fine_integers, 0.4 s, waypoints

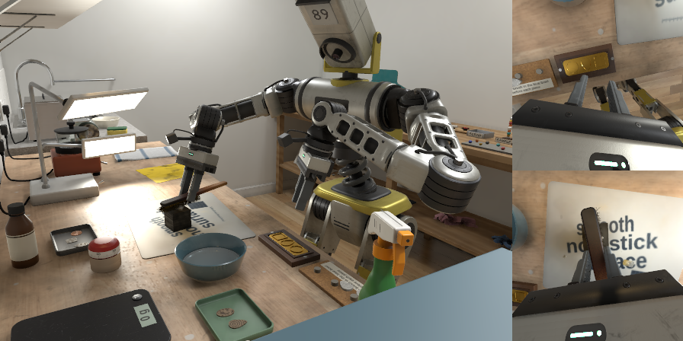R 471 -157 961, 37 5 -93, 14 -99 1, 24. L 321 104 988, 24 -16 -96, -56 -83 0, 37. Base. Camera 944 734 1324, -59 -75 -29, -79 62 0
47104,-15684,96088,-30554,-2197,-5955,2369,32117,10409,98752,28950,-8845,4264,3656,0,0,0

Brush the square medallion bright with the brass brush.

45730,-15847,96737,-30596,-2200,-5758,0,32110,10398,98731,28956,-8845,4264,3656,-2,0,1
